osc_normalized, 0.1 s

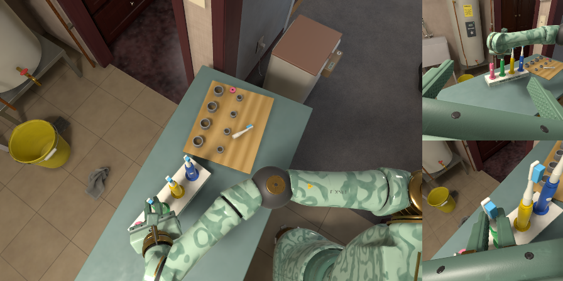R 674 -179 1050, 37 -73 -57, -89 -46 2, 13. L 424 234 1209, 60 -79 -7, -78 -57 -28, 110. Base. Camera 487 -94 1781, 7 -35 -93, -99 -11 -3

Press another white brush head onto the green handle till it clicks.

[0.001, 0.000, -0.003, 0.000, 0.000, 0.000, 1.00, -0.002, 0.001, 0.001, 0.000, 0.000, 0.000, -1.00, 0.000, 0.000, 0.000]
